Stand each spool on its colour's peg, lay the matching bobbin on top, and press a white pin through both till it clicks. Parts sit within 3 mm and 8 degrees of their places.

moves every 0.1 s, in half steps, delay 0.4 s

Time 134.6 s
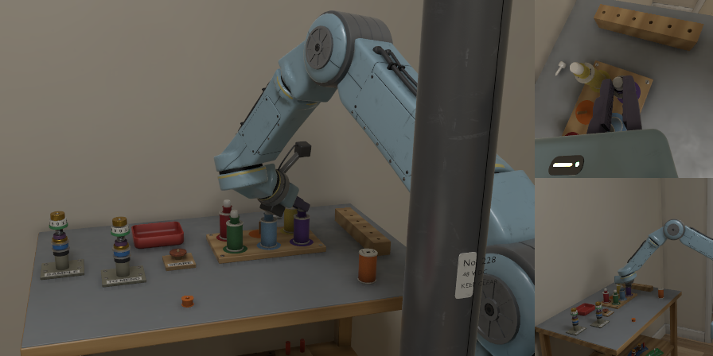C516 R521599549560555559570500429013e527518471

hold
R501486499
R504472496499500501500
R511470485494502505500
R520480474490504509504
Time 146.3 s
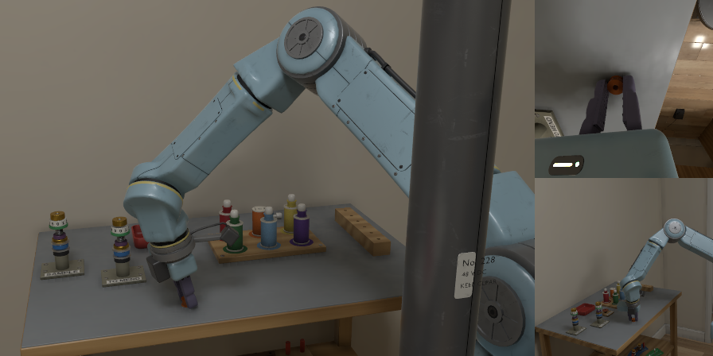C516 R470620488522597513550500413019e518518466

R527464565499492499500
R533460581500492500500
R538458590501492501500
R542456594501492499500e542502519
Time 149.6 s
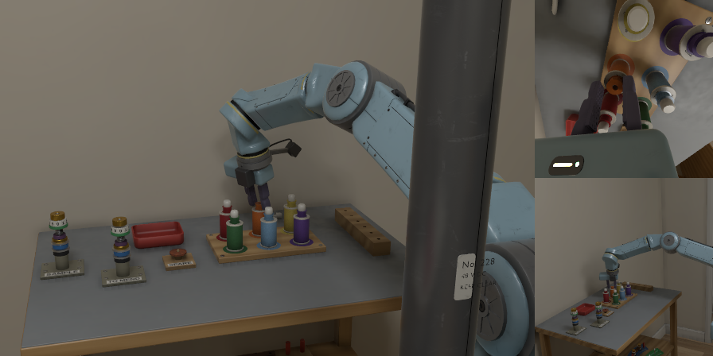C516 R501603559519596519571500429027e536537484

R522516566516452491500
R521520568517450492504
R522522569517448495500
R521522568517448495500
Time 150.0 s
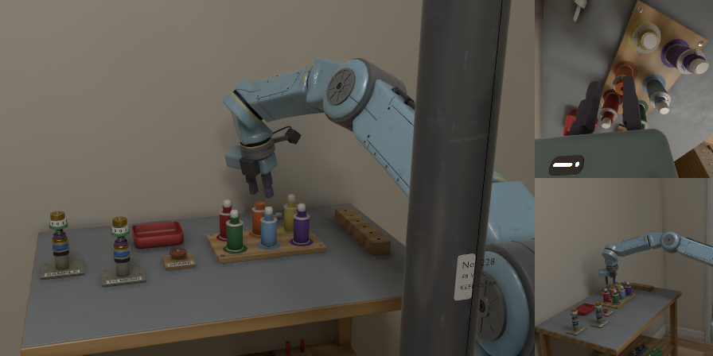C516 R503598565519595525580500440032e536537484

R518534565517452498500
R514544557516456499500
R513542545513468499500
R509534527508478500500
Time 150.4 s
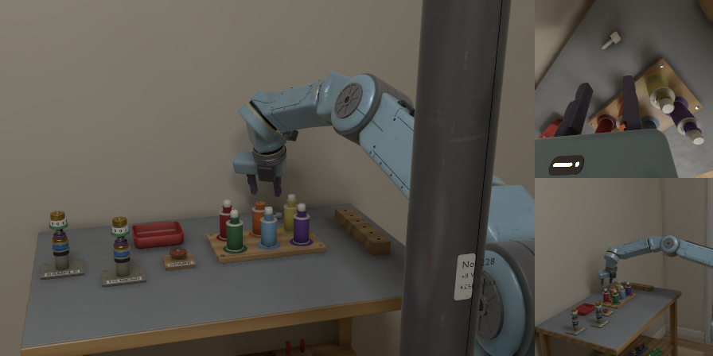C516 R507602579511590542597500474042e540543488

R504520513
R501506504
R497500500501500501500
hold
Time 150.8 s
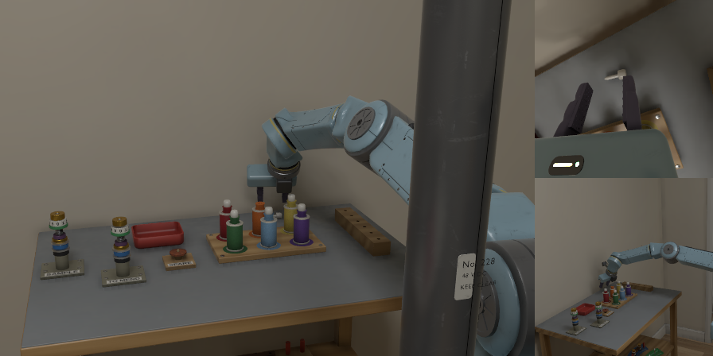C516 R511610591498585553600499505042e545554491

hold
R500514500
R499528501
R497534500
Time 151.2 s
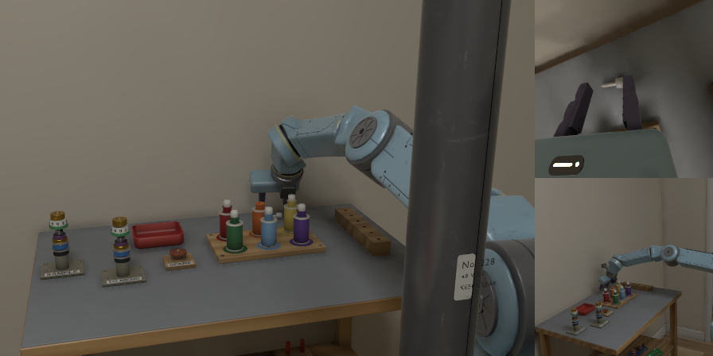C516 R511613593495584554599499510042e546557492

R497526500
R500512500
R500506500
hold
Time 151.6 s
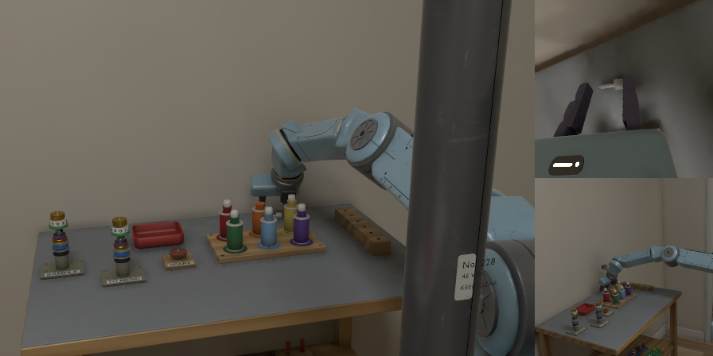C516 R511616593495584554599500510042e546559492

R500500500500500500479
hold
hold
R497500500
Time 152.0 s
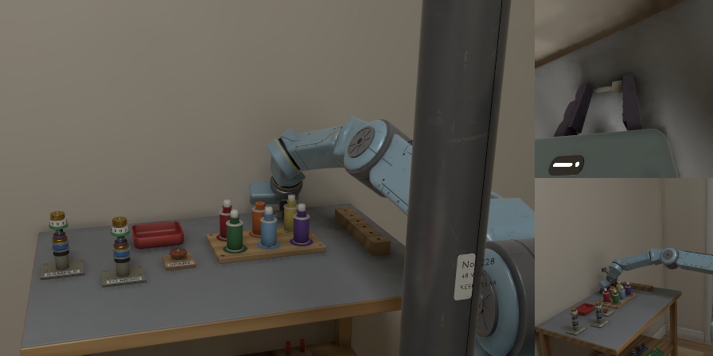C516 R511619593495584554599500510042e545561492

hold
hold
hold
hold
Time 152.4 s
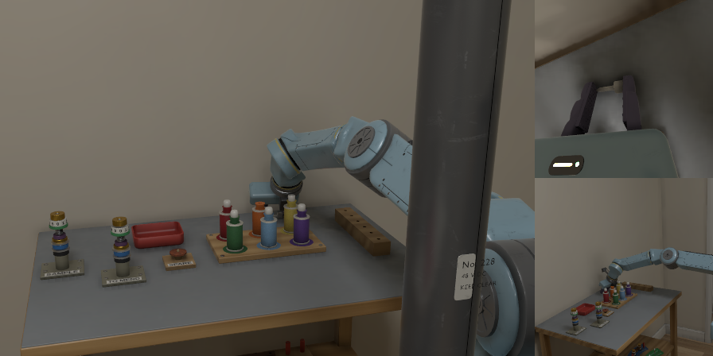C516 R511619593495584554599500510035e545561492

R500482500
R500462500e508482500
R500440494
R501430486
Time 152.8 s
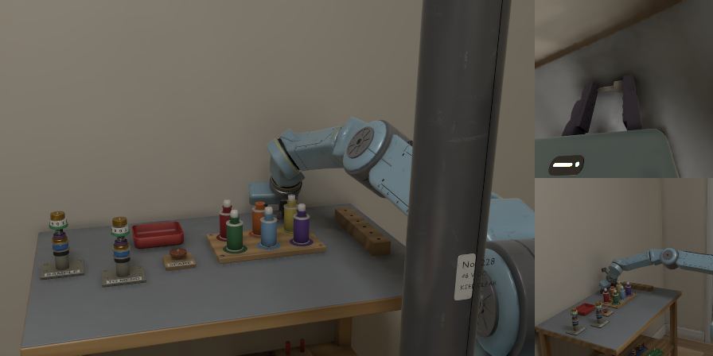C516 R510619593495584554599500510034e545561492

R499430466500502500500
R497444449
R495450435500502500500
R495452420499504499500
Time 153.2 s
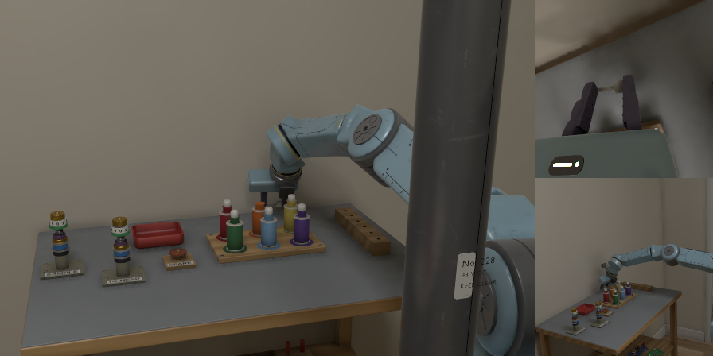C516 R510610592495584555599500510034e547557492

R494462408499506499500
R493472398
R492484393499504501500e512414451
R492492393499506501500e504426451
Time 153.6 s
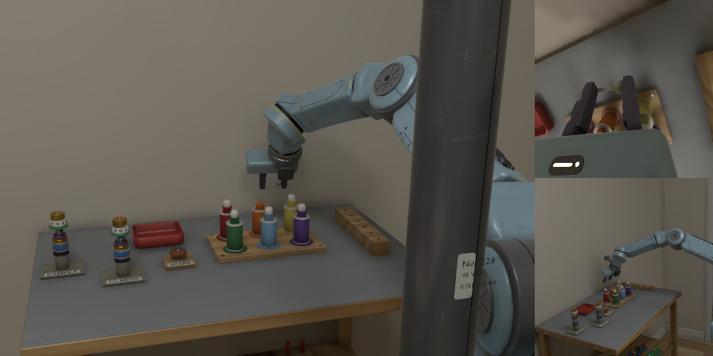C516 R510598580496583555600499509034e553536488

R491502398499506499500e494438454
R492514402499504499500
R491534413500504500500
R495560429
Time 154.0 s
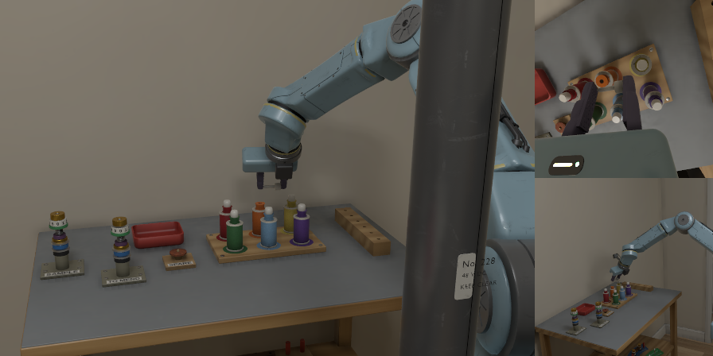C516 R509592558498583555600499505034e556514478

R493576439500502500500
R496580445499504501500
R495570453e481526518
R496554463e489524518
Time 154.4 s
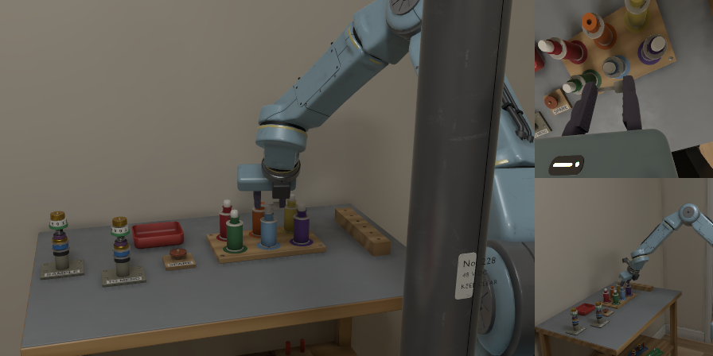C516 R507597539500583555600499502034e554503469

R498534477
R499514490
R500504497
hold
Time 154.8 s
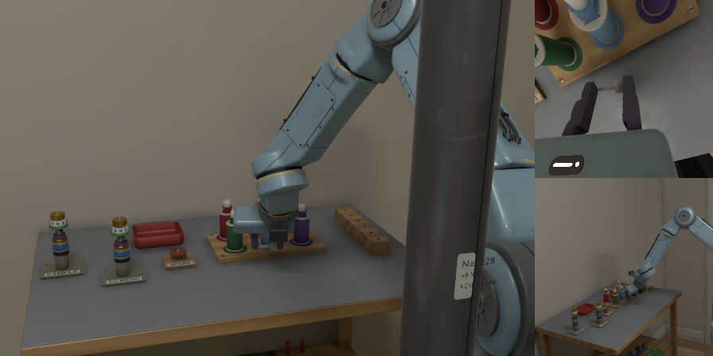C516 R506613527500584555600500500034e548507471

hold
R500510500
R500518500
R500518500
R500512500500500500510
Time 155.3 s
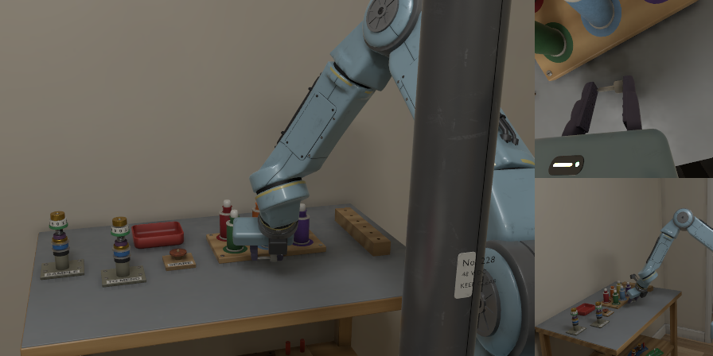C516 R506616525500584555600500500034e547509472

R500508500500500500508
hold
hold
hold
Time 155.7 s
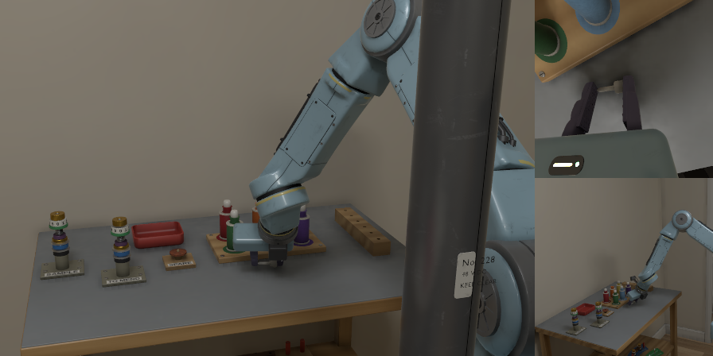C516 R506619525500584555600500500034e547511473

hold
R503484500499502499500
R504470499497506500500
R504468499490514501500
R506476497480526502500
R504486496473536503500e515504505
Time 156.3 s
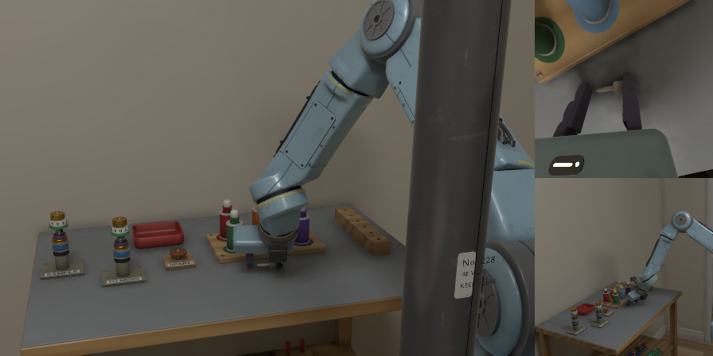C516 R506620525500584555600500500043e546511474

R505492493469542507494e523516517
R503496492468544510500e525522521
R500494492468544513492
R500496492470544514500
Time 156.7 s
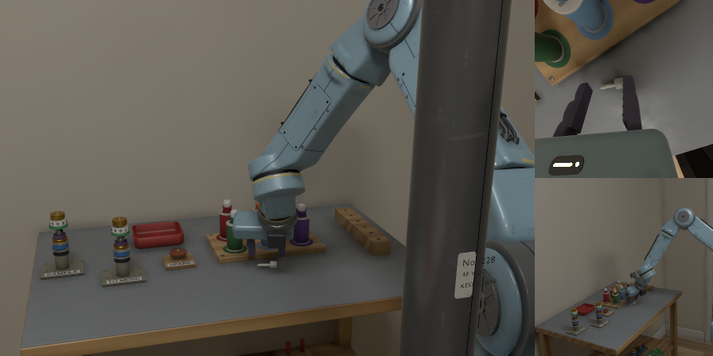C516 R507614525506587548599500489043e547507471

R500496494471544516495
R499496493472544520500
R497494494474544521494
R499494496478544523500
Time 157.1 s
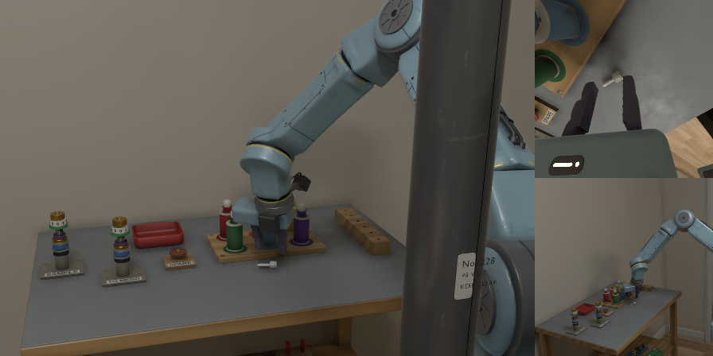C516 R508612523511597524591500459032e552511475

R496494496479544525500
R496494496482544527500
R494496497483544529500
R496502498484544530500
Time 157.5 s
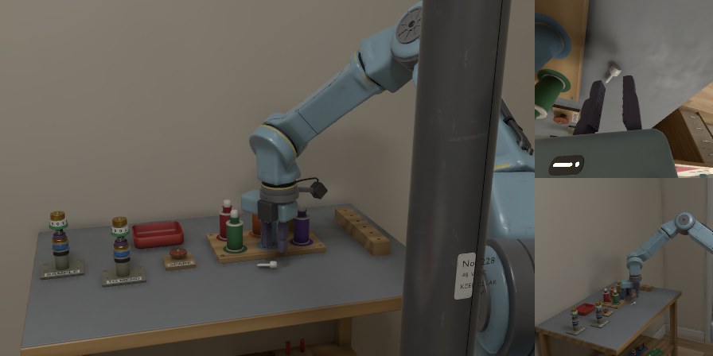C516 R507611522501600501573500431021e559516479

R497506500487544531500
R496510501491544532500
R496510501494542532500
R496512501494538529500
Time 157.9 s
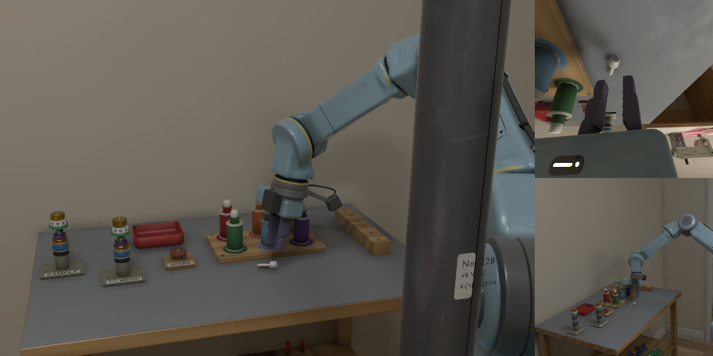C516 R506610521480597490546501411021e569519481

R497510503497530524500
R499504501501516513500
R500502500
R500500500500500500500
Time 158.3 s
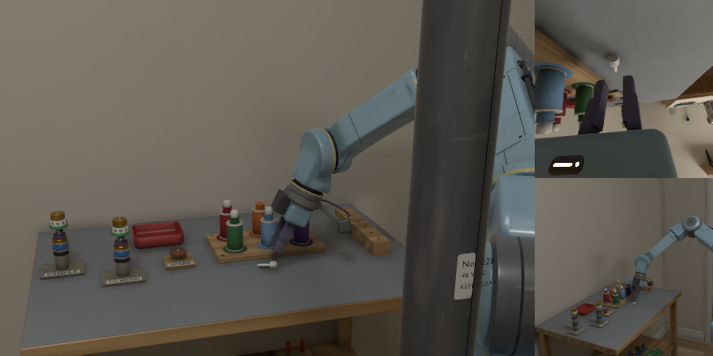C516 R505612521455589494515501401021e582523482

R500500500
hold
R499502501
R499516501
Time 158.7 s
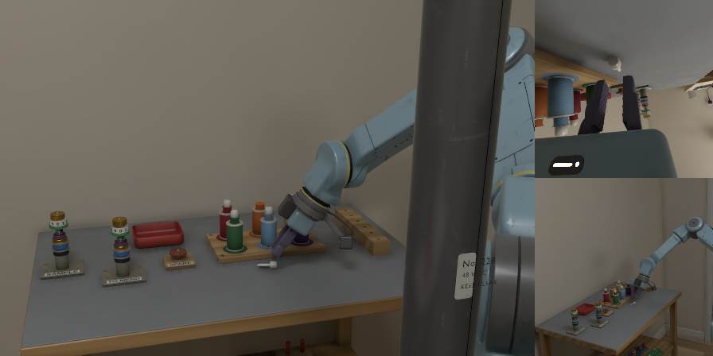C516 R505613521445583501500501400021e587526482

R500530500
R500534500
R500528500
R500516500
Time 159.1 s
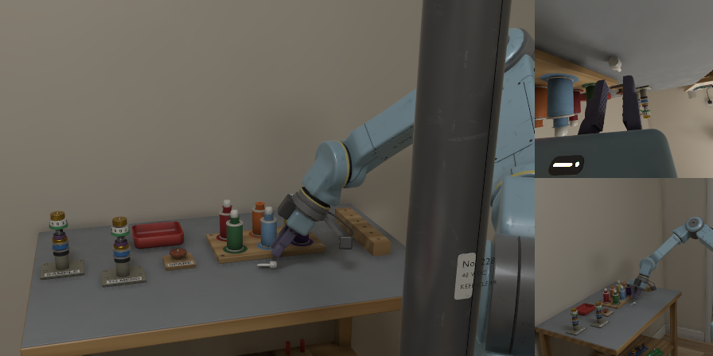C516 R505614521445583500501501400021e587526482

R500504500
hold
R500500500500500500479
hold
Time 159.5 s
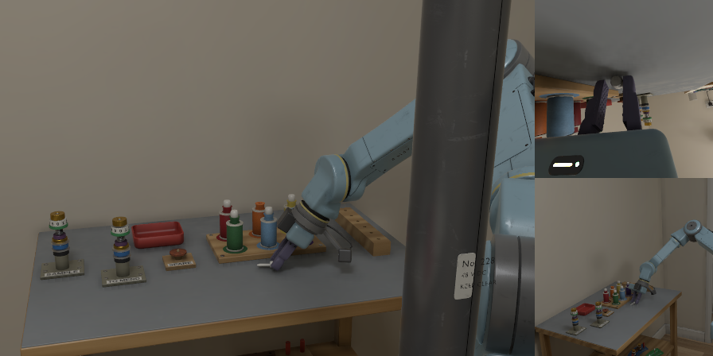C516 R505620521445583500501501400021e586530484

R500500503
hold
R500500500
hold
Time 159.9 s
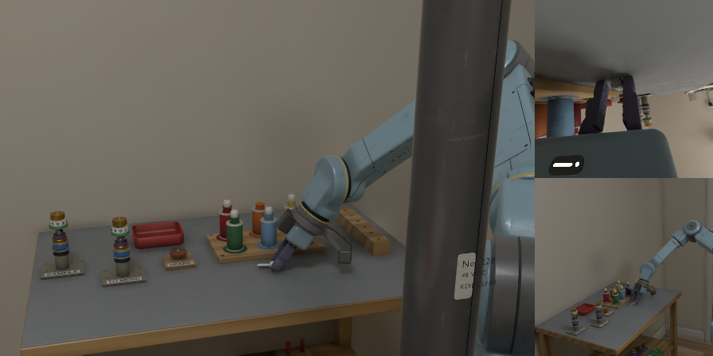C516 R505620522445583500501501400017e586530484

hold
hold
R499482501500498497500
R500464506500494494500
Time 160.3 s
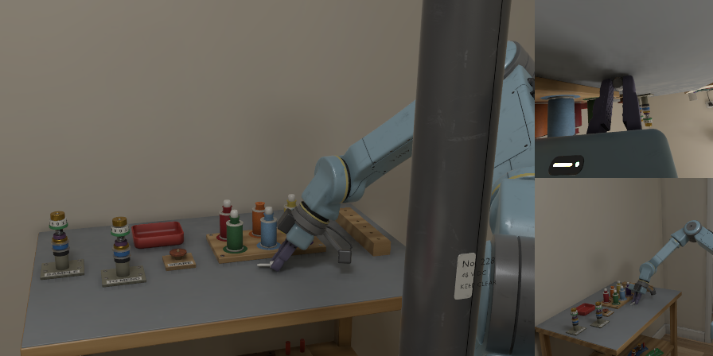C516 R505620522445583500501501400013e586530484

R499452511501486483500
R499450520501476472500
R497450527506468462500e429466494
R500454533508466458500
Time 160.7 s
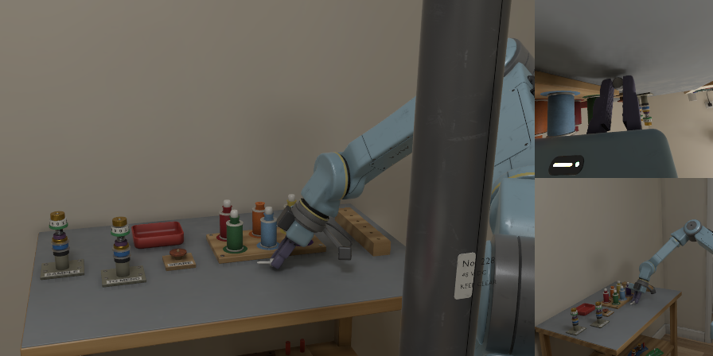C516 R505618522446584500502501400013e586529484

R501456534509466457500
R497454535513464455500
R498458537518462457500
R498460537520462460500
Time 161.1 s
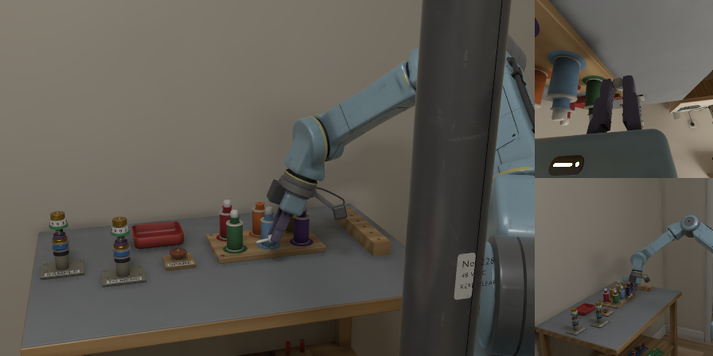C516 R505607527466594494520501402013e576522482

R500464538522464461500
R498468540524464462500
R497472541529462463500
R495478539530462467500
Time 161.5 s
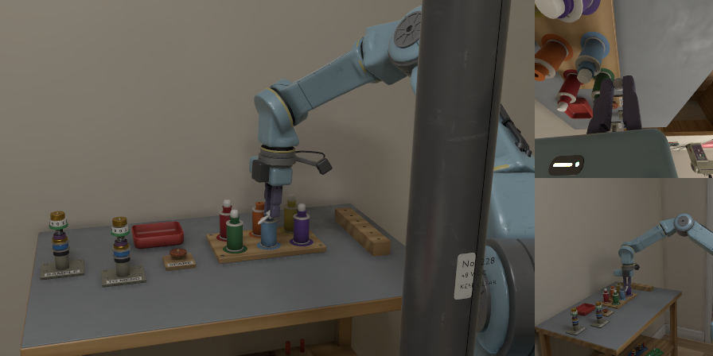C516 R505598534498600499546500411013e558517480

R495484539531464469500
R494490541534464472500
R492496542537464475500
R492504542538464476500
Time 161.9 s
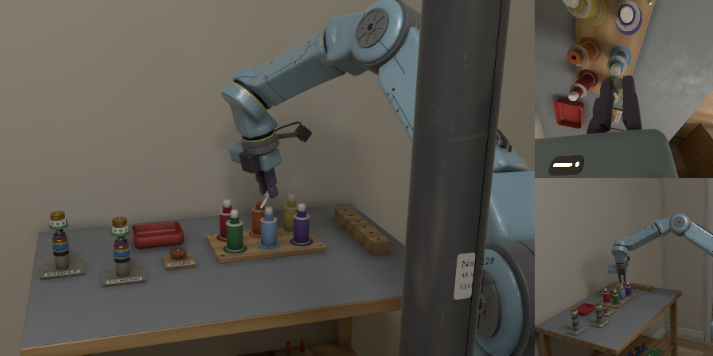C516 R504591543523595521568500427013e544515476

R488508541539462478500e480500493
R490510539539464481500
R490510534535468485500
R492508527527474491500
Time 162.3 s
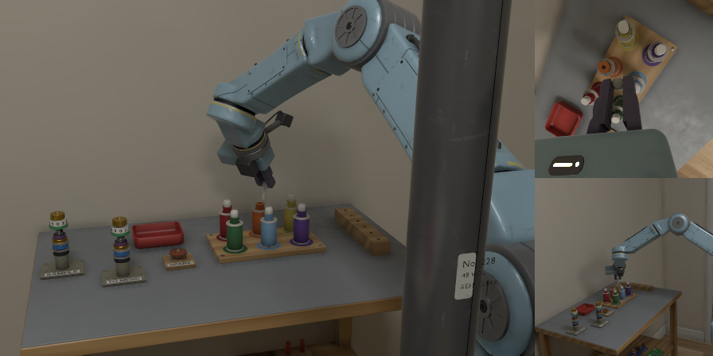C516 R503589552532580551585500447013e536513472

R495504513516486496500
hold
hold
hold
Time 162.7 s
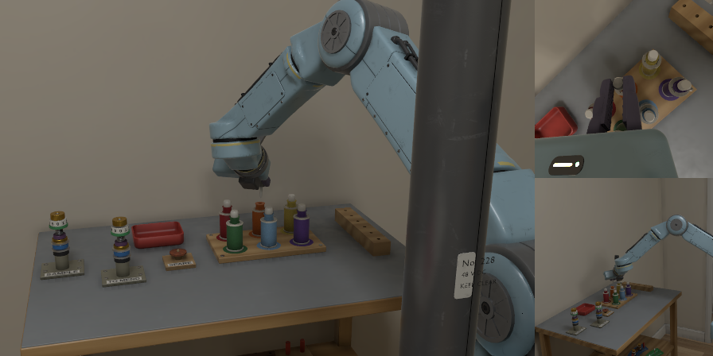C516 R500590560525559577595499470013e532514471

R501512501
R500522500
R500528500
R500526497
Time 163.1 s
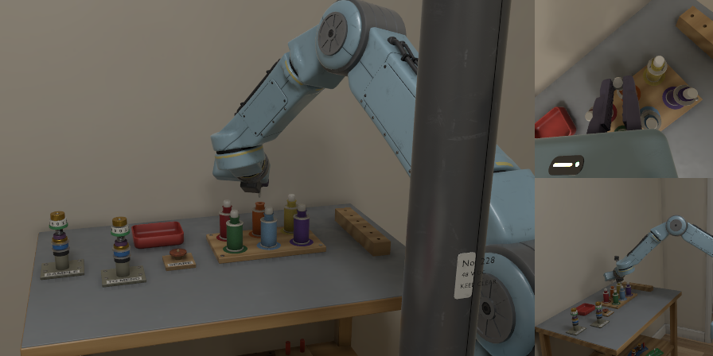C516 R500591561522555580596499474013e531514471

R500524500
R500524500
R500528500
R500524500
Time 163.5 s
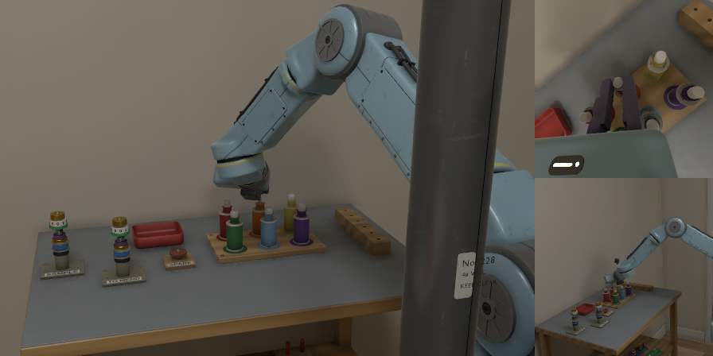C516 R500595561522555580596499473013e530516472

R500524500
hold
hold
hold
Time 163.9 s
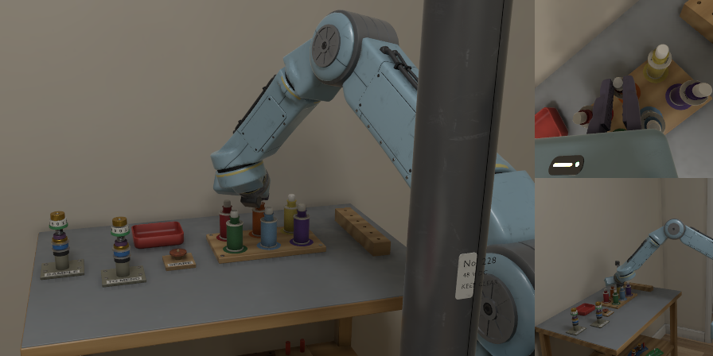C516 R500598561522554581596500473013e529518473

R501506501
R501502501497500500510
R501502501497500500508
hold
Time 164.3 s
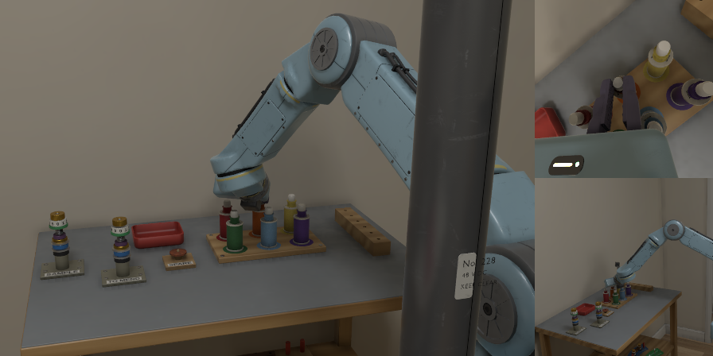C516 R500599561522555581596500473013e529519473

R500500500500500500500
hold
hold
R503484497
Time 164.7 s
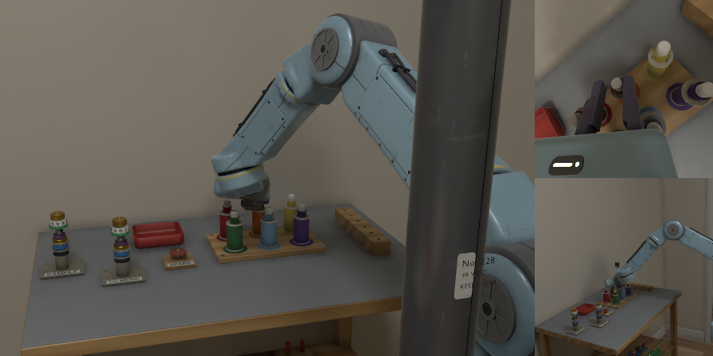C516 R500600561522556580596499473021e529519473

R505466493497500500500
R508454479491500502500
R513454464483500505538e541448479
R523448442473500509500e557434470
R528444423466500510540e564428461
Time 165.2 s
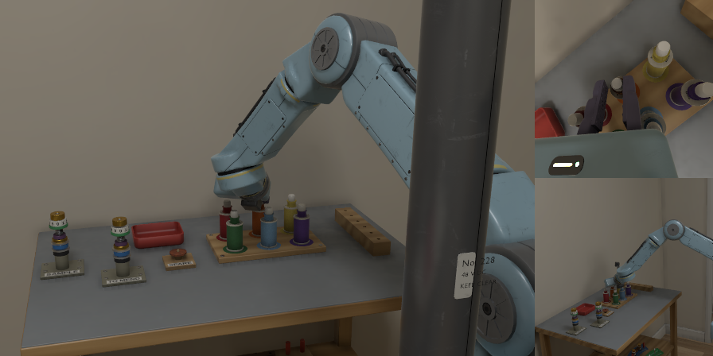C516 R501599561522555580596499474021e529518473

R527446416463500510537
R525456420463500510500
R521470437470500509500
R515482454478502506500
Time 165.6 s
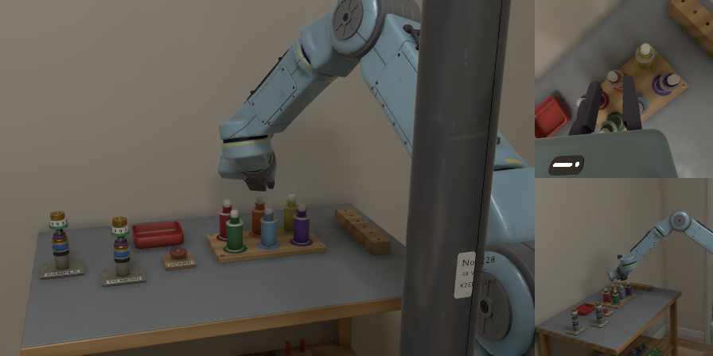C516 R504589553520566573596499474035e537507468

R508492476487502504500
R502498493
hold
hold
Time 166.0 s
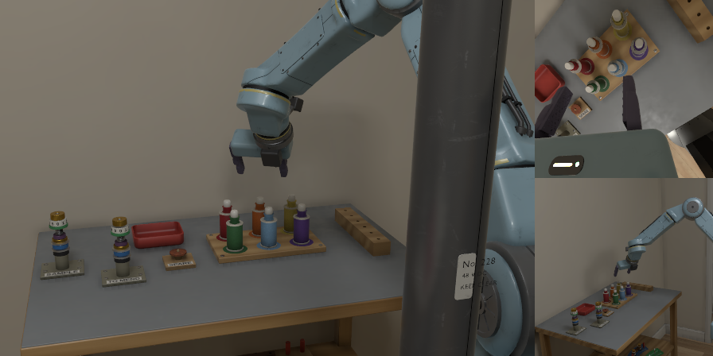C516 R509579536515583554597499474072e549495459

hold
hold
hold
hold
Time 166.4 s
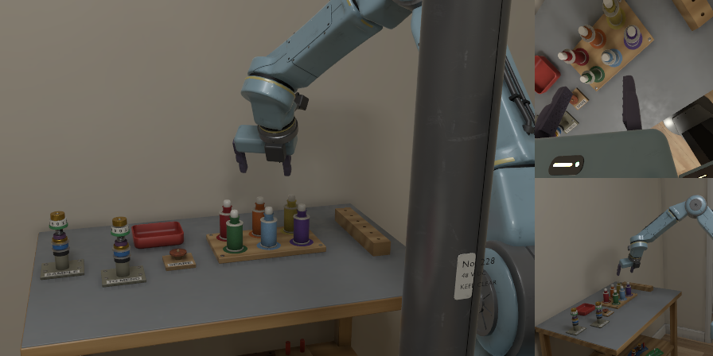C516 R510578533514586550596499474072e552493458

hold
hold
hold
hold
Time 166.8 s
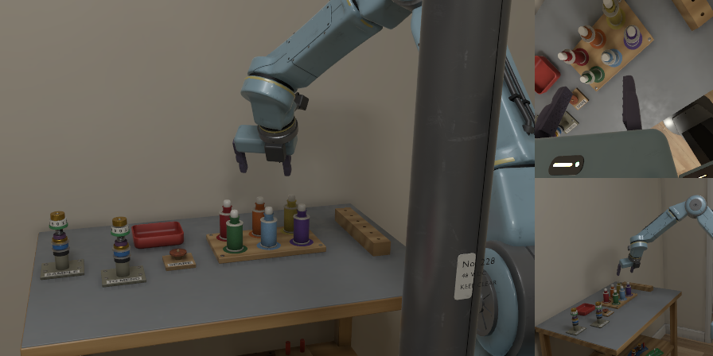C516 R510578533514586550596499474072e552493458

hold
hold
hold
hold
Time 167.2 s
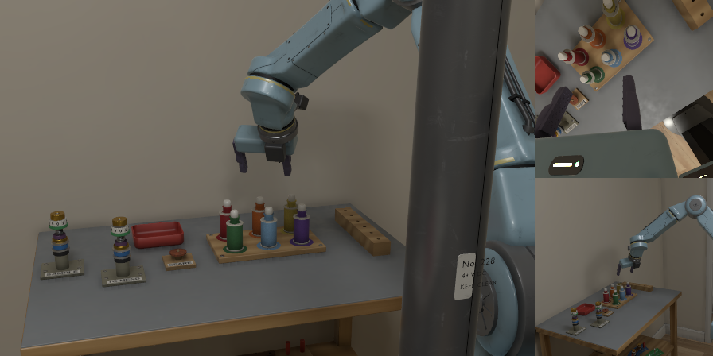C516 R510578533514586550596499474072e552493458

done
